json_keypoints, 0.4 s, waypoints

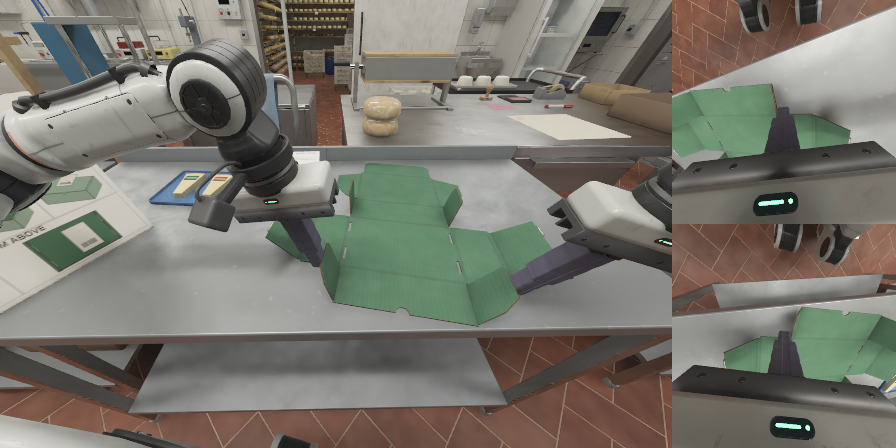R 400 -207 883, 13 24 -96, -5 97 23, 0. L 383 101 883, 16 -22 -96, -4 97 -23, 0. Base. Head 13 41. Camera 152 18 1171, 73 16 -66, 22 -98 0
{"right": {"points": [383.9, -235.8, 998.1, 400.5, -216.9, 880.3, 399.4, -197.5, 885.0]}, "left": {"points": [364.6, 128.0, 998.5, 383.1, 111.0, 880.8, 383.9, 91.5, 885.4]}, "base": [0.0, 0.0, 0.000], "head": [0.219, 0.721]}

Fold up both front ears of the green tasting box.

{"right": {"points": [402.6, -198.8, 1008.1, 401.5, -175.7, 889.9, 400.5, -156.3, 895.5]}, "left": {"points": [389.7, 95.3, 1008.4, 391.8, 71.9, 890.3, 392.6, 52.6, 895.9]}, "base": [0.0, 0.0, 0.001]}
